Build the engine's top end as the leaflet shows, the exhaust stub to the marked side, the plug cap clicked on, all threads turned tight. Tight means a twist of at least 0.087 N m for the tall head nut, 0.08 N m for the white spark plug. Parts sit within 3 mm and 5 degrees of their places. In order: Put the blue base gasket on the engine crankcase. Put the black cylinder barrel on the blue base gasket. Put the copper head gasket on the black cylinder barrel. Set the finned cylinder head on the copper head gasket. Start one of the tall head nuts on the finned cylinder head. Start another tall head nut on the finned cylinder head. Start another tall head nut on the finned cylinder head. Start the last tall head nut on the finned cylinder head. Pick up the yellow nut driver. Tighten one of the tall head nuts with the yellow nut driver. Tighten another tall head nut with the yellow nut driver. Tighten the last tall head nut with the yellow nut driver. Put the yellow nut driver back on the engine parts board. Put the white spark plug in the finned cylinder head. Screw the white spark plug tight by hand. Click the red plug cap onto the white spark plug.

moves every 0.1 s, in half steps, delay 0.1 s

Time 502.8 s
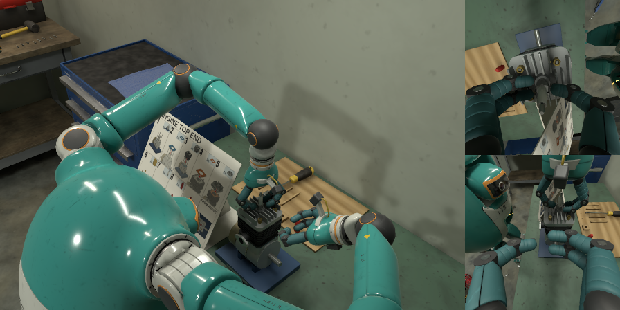C537 R534685419442556559571500570015t500483629i512516630m488516631e541644315 L518702450500600500414500449023t500520629i512480630m488480630e468637506

L500498500498386499500m500501500
L502500501498386499500e497474489
L502500499499388498500
L500500500499388498500
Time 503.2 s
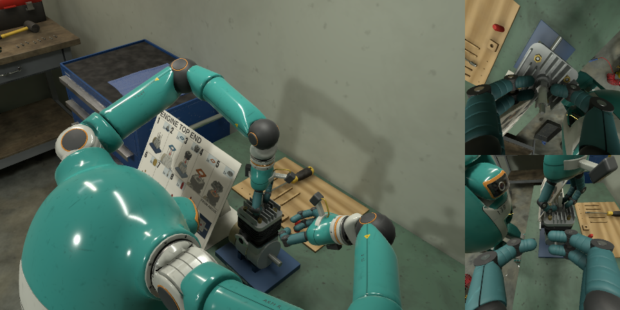C537 R534685419442556559571500570015t500483629i512516630m488516631e541644315 L518702449500600500480500402022t500520629i512481630m488481631e468632505

L500500500499388498500
L502498501499388498500e496470484
L500500500498388499500
L500500500498388499500
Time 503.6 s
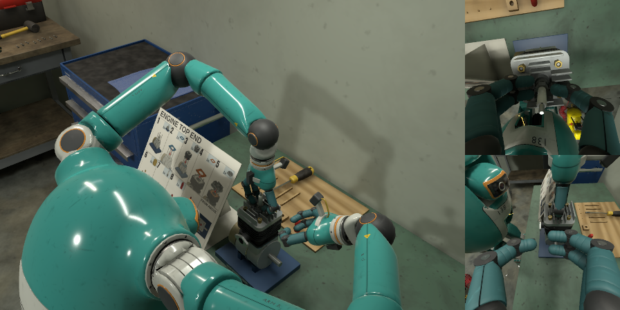C537 R534685419442556559571500570015t500483629i512516630m488516631e541644315 L518702450501600500559500419022t500520629i512481630m488481631e467626502

L502498501499388498500
L502498501499386498500e494466477
L500500500498386499500
L500500500498388499500
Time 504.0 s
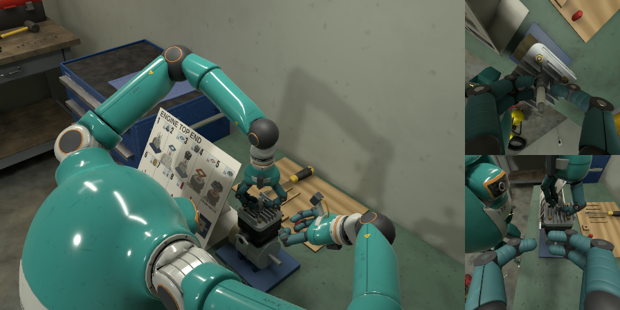C537 R534685419442556559571500570015t500483629i512516630m488516631e540643316 L518702450501600500599499490022t500520629i512481630m488481631e465620499

L500500500498388499500
L500498500499388498500e492466471
L499498502499388498500
L498498499498388499500t500496500i500504500m500504500
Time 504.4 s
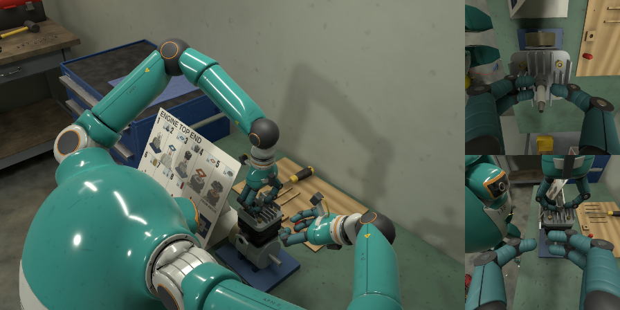C537 R534685419442556559571500570015t500483629i512516630m488516631e540643316 L518702450500600500575499566022t500520629i512481630m488481631e464614494

L498500499498388499500m500505500
L500500500498388499500t500496500i500504500m500505500
L500500500498388499500t500497500i500504500m500505500e492468456
L498500499498396499500t500497500i500504500m500505500
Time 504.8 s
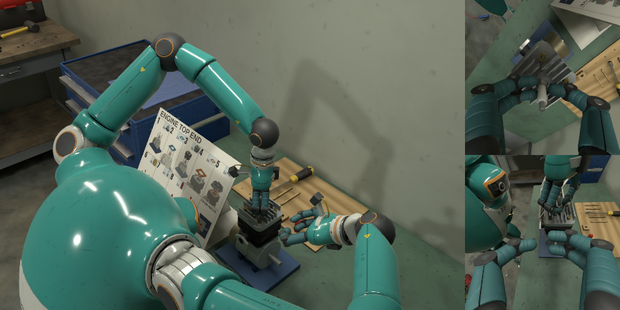C537 R534685419442556559571500570015t500483629i512516630m488516631e540643316 L518702450500600500501500600014t500516629i512485630m488485631e462607487

L499498498500436500500t500500501i500504500m500505500
L498500499500484500500t500502500i500500501m500505500
L500500500500542500500i500499500m500505500
L500502500502588501500m500505500
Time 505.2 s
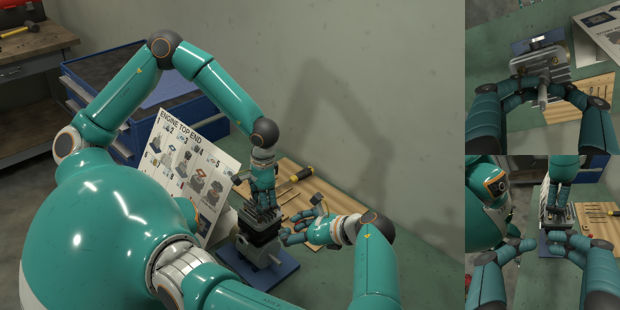C537 R534685419442556559571500570015t500483629i512516630m488516631e540643316 L518702450500600500468500595011t500517630i512487631m488491631e461603480

L501502502502610501500t500497499i500502499m500501499
L499500502501612502500t500494497i500505498m500501498
L499500502501612502500t500492497i500506498m500502498
L500500500502612501500t500494497m500503498
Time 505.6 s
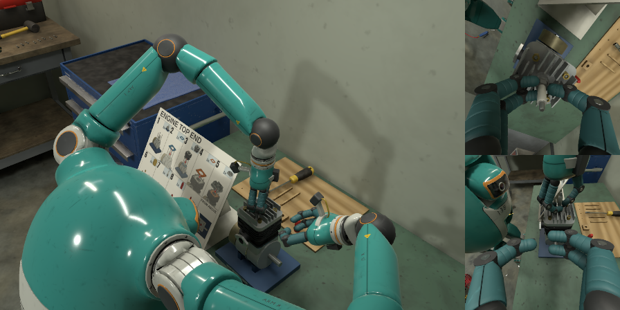C537 R534685419442556559571500570015t500483629i512516630m488516631e540643315 L518702450500600500545500589008t500515629i512487630m488493630e463609489

L500500500502612501500i500507498
L499502502502612501500i500507497m500504498
L499502502502612501500
L499502502502614501500e506528521
